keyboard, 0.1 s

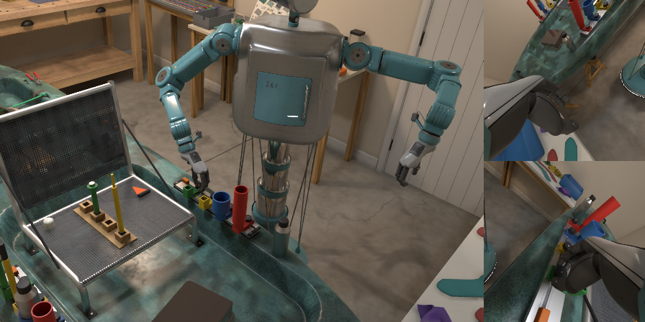R -95 1035 1374, -1 100 0, 63 1 -78, 25, tips 17 26 124, 25 66 126, 6 67 126. L 594 820 1191, 25 95 19, 75 -31 59, 40, tips 15 -19 124, 24 -74 125, 6 -74 126. Base. Camera 1066, 4 55 83, 100 -6 0

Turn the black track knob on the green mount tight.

R> r1 q12 z5 thumb 0 -1 0 L> x1
